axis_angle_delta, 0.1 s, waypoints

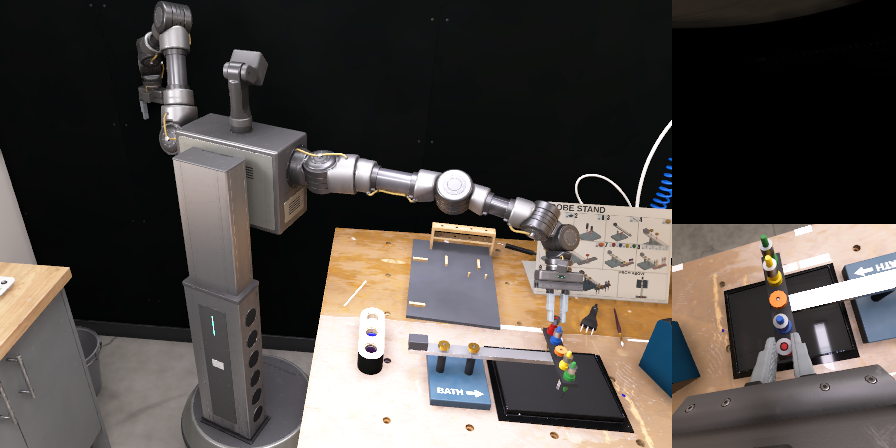R 30 -968 166, -54 -20 -82, -35 94 0, 19. L 308 575 344, 0 0 -100, 0 -100 0, 110. Base. Camera -1202 -901 1083, 78 36 -51, 44 -90 2

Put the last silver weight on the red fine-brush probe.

right position: 0.0 0.0 -1.1; rotation: -0.37 -0.38 -0.85 0.5; gripper: 1.7
left position: 0.1 0.1 0.0; rotation: -0.50 0.86 0.09 0.2
base: 0.0 0.0 0.0
